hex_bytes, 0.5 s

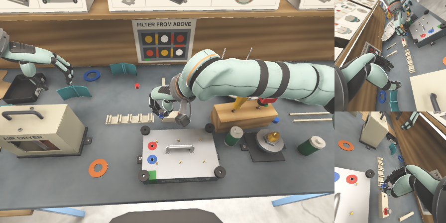R -12 380 274, 0 100 0, -82 0 57, 9, tips 13 29 104, 21 50 105, 6 50 105. L -277 296 304, 0 100 0, -87 0 -49, 40, tips 13 -13 104, 20 -65 105, 5 -66 106. Base. Head -3 46. Camera 1347, 1 81 59, 100 -1 0

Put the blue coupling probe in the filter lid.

B1770E7D88037F13B0FFF800800800800800800800800800800800800800800800819800800800800800800800800800800800800800800
